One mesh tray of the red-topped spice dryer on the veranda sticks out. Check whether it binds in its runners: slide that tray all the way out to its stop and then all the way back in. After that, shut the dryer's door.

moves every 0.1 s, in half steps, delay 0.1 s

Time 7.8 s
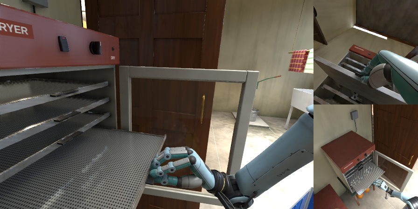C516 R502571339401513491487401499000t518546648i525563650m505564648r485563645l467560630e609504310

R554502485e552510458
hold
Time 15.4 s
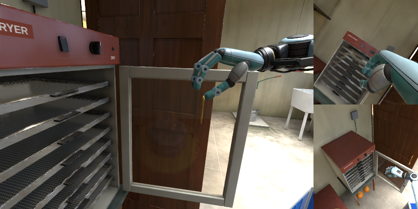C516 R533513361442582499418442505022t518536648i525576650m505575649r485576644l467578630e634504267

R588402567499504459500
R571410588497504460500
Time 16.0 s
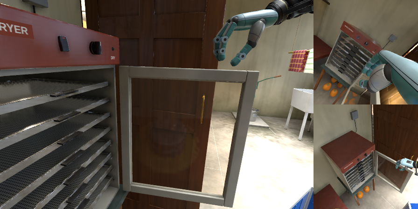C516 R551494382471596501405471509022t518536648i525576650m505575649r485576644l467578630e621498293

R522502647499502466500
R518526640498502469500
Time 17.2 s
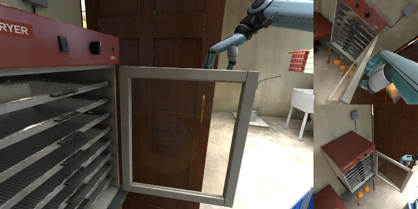C516 R555514402500600500401500512022t518536648i525576650m505575649r485576644l467578630e618498305

R465500370
R455498361500496500500
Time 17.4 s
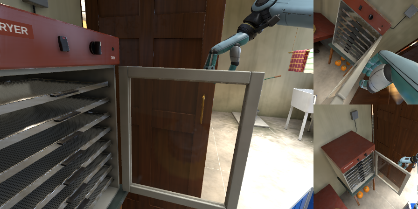C516 R553514393500600500401500512022t518536648i525576650m505575649r485576644l467578630e621498297

R445498360500494500500
R438500363500492500500
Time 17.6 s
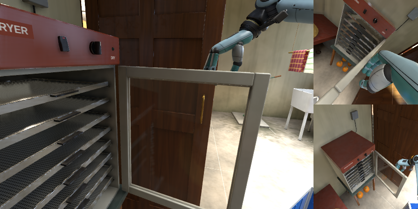C516 R549514381501600500401500511022t518536648i525576650m505575649r485576644l467578630e625498291

R428500366499492503500
R419500371500492507500
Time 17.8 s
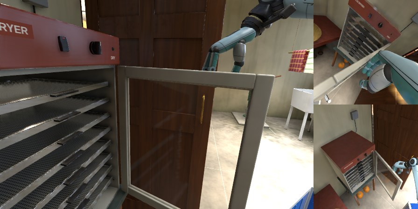C516 R544514371501600500400501509022t518536648i525576650m505575649r485576644l467578630e629499287

R413498377500492512500
R406498384500492516500
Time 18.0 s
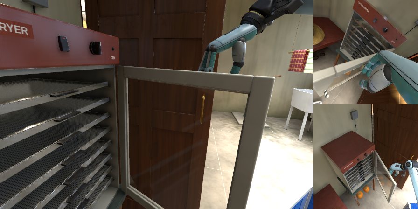C516 R538514360500600501400500507022t518536648i525576650m505575649r485576644l467578630e634500285

R400498389499492522500
R392500396498492529500
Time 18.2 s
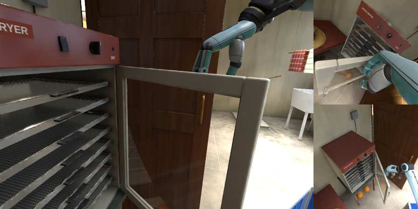C516 R530514351496600501400496505022t518536648i525575650m505575649r485576644l467578630e637500285

R389500403499490533500
R383502411498490536500
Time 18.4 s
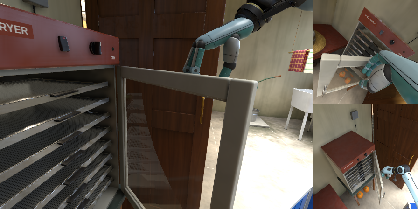C516 R522514343489599501401489502022t518536648i525575650m505575649r485576644l467578630e641500287

R376502420499492538500
R371500427498492540500
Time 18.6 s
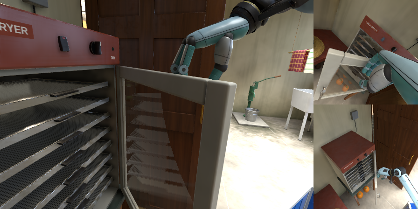C516 R512514336480598500402480499022t518536648i525575650m505575649r485576644l467578630e642501289

R369500436498492543500
R364502446498492543500
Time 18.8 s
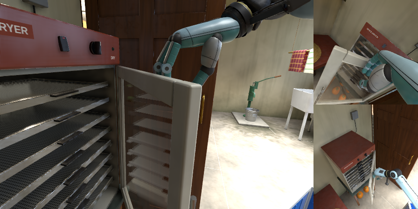C516 R501514330470595500405470497022t518536648i525576650m505575649r485576644l467578630e641500292

R361504454497494541500
R361504466497494539500
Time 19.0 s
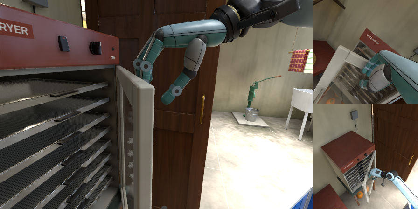C516 R490514325460592499409460495022t518536648i525576650m505575649r485576644l467578630e638500294

R365504475497496534500
R373504485497496530500
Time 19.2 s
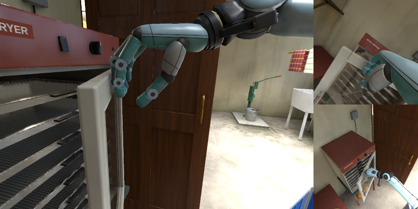C516 R479514322451587497413451494022t518536648i525576650m505575649r485576644l467578630e633499297

R382504493496496525500
R395504499496498521500
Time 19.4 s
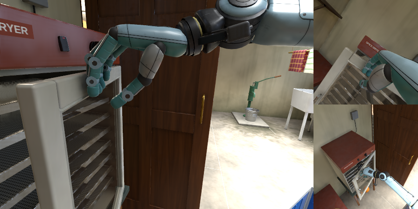C516 R469514321445583496417445493022t518536648i525575650m505575649r485576644l467578630e627499299

R407502504499498517500
R420502506498500513500
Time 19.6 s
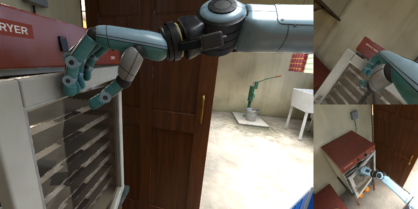C516 R461514320441580495420441493022t518536648i525575650m505575649r485576644l467578630e621499301

R431502506499500510500
R445500505
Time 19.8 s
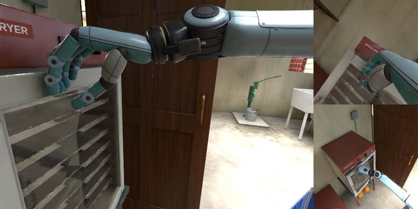C516 R454514321438579495422438493022t518536648i525575650m505575649r485576644l467578630e616499302

R456502505
R472498503
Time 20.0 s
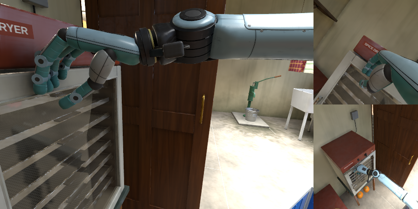C516 R450514321437578494423437493022t518536648i525575650m505575649r485576644l467578630e613499303

R485500502499500503500
R494498501
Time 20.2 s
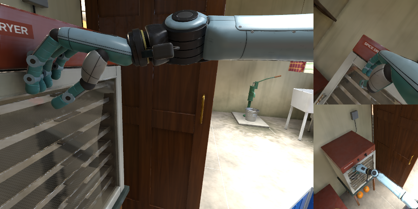C516 R447514321437577494423437493022t518536648i525575650m505575649r485576644l467578630e611500304

hold
hold
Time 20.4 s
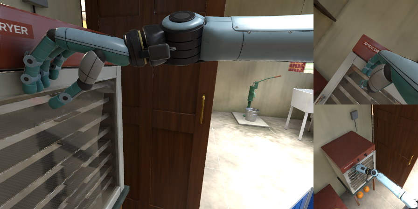C516 R447514321436577494423436493022t518536648i525575650m505575649r485576644l467578630e611500304

hold
R528498493t500499500i500501500m500501500r500501500l500501500
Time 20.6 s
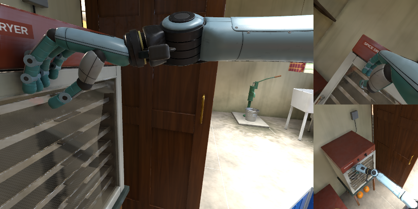C516 R447514321436577494424436493022t518536648i525575650m505575649r485576644l467578630e611500304

R556496485t500495500i500504500m500505500r500505500l500505500e556490485
R590490475t500492500i500508500m500508500r500508500l500508500
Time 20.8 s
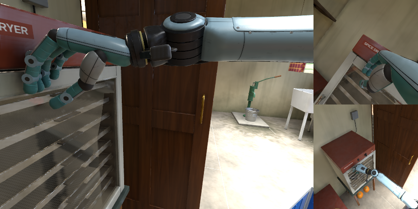C516 R450514321436577494424436494024t518535648i525577650m505577649r485577644l467579630e614499303

R608490471t500490500i500510500m500510500r500510500l500510500
R618492468t500489500i500511500m500511500r500511500l500511500
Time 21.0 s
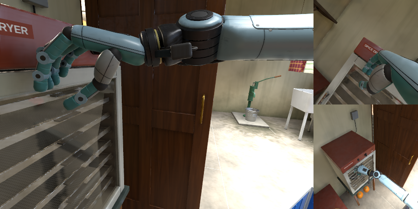C516 R458513318436576494424435494036t517529648i525583650m505583649r485584644l467586630e623499301

R616492469t500489500i500511500m500511500r500511500l501510500
R600494473t500488500i500511500m500511500r500511500l501511500
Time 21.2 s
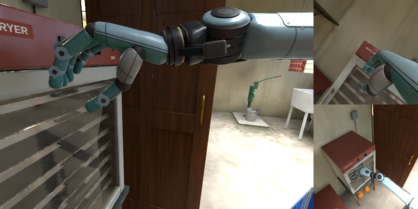C516 R468512316435576494424435494050t517522648i525590650m505590649r485591644l467593630e632499298

R580494478t500488500i500511500m500511500r500511500l501508500
R552496486t500488500i500511500m500511500r500511500l500510500
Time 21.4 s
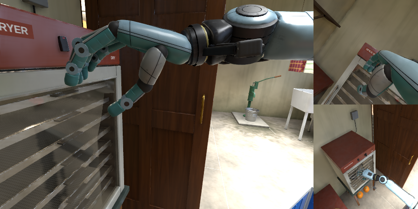C516 R475512314436576494424435494064t517515649i525596650m505596649r485597644l468599630e639500296

Rt500488500i500511500m500512500r500511500l500508499
R511500498t501489499i500511499m500512500r500511500l500508498
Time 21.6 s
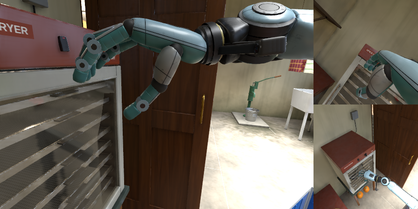C516 R478512313436576494424435494078t517508649i525603650m505604649r485604644l467606630e642501296

Rt501489499i500511499m500511500r500511500l500510496
Rt500489500i500511500m500511500r500511500l500509497
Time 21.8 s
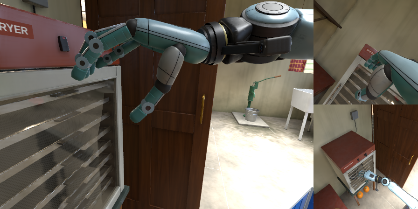C516 R478512313436577494424436494092t518501648i525610649m505611649r485611644l468607630e642501295

Rt500488500i500508501m500511500r500511500l499513494
Rt500490499i500509500m500510500r500510500l499509496
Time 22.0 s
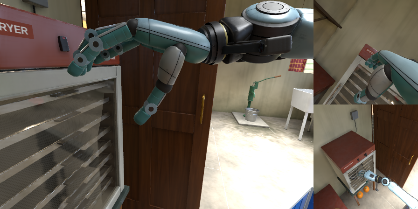C516 R478512313436577494424436493107t518493648i525618649m505618649r485618645l468615627e642501295

Ri500506499r500507500l499509496
Rl499504498
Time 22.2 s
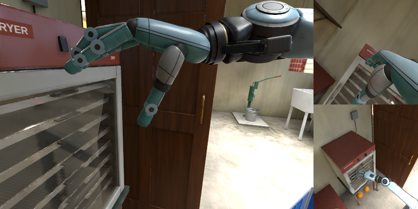C516 R478512313436577494424436493114t518488647i525622649m505623649r485624645l467621623e642501295

Rl500502499
hold
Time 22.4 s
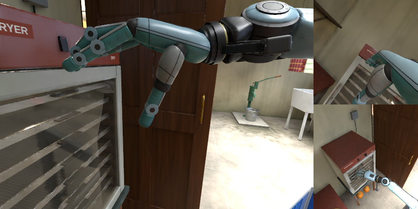C516 R478512313436577494424436493114t518487647i525624648m505624649r485625645l467621623e642501295

hold
hold
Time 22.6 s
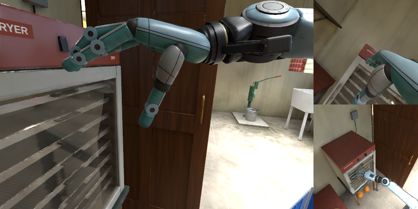C516 R478512313436577494424436493114t518487647i525624648m505624649r485625645l467623622e642501295

hold
hold
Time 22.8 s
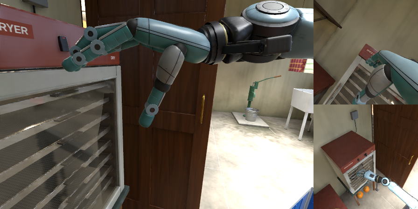C516 R478512313436577494424436493114t518487647i525624648m505624649r485625645l467623622e642501295

hold
hold
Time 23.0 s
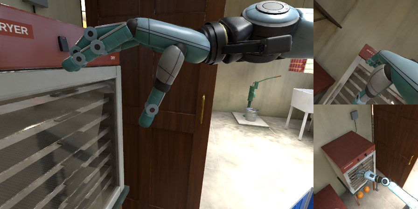C516 R478512313436577494424436493114t518487647i525624648m505624649r485625645l467623622e642501295

hold
hold
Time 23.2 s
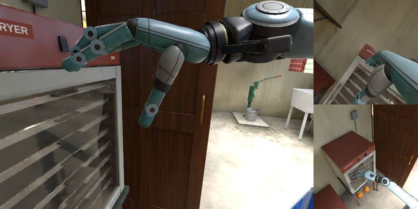C516 R478512313436577494424436493114t518487647i525624648m505624649r485625645l467623622e642501295

done
